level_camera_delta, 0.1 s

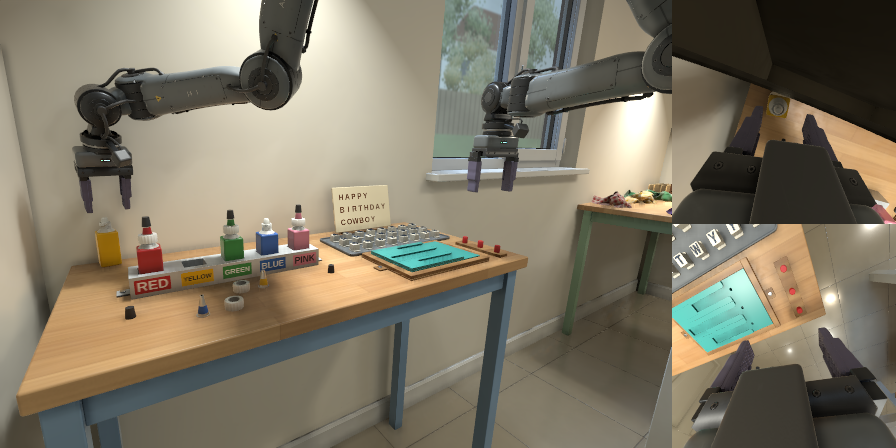R 387 88 839, 0 100 0, 95 0 31, 94. L -497 129 728, -18 96 22, 74 -1 67, 58. Base. Camera 269, 0 22 98, 100 -2 0

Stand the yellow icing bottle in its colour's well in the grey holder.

R500500500500500500500 L487504500500497502500 B500500500
